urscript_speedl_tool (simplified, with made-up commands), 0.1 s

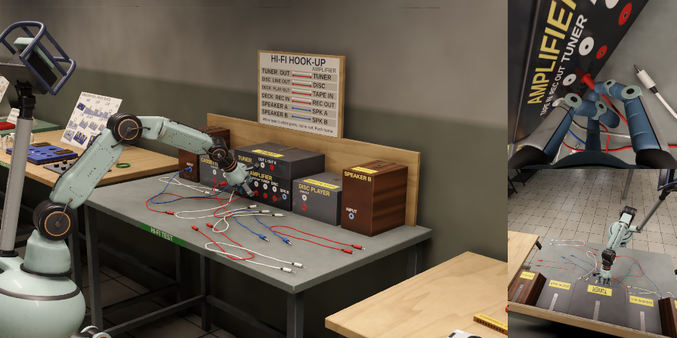R -12 697 2441, 48 76 45, -55 66 -52, 16, tips 0 28 100, 8 7 143, -7 7 143. Base. Camera 745, 0 24 97, 100 0 0

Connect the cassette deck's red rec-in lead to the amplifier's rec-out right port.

speedl(in_tool([0.000, 0.042, -0.020, 0.00, 0.00, 0.00]), a=5)
rq_move(237)
set_thumb([0.000, 0.000, 0.000])
set_index([0.000, 0.000, 0.000])
set_middle([0.000, 0.000, 0.000])
set_base([0.000, 0.000, 0.00])
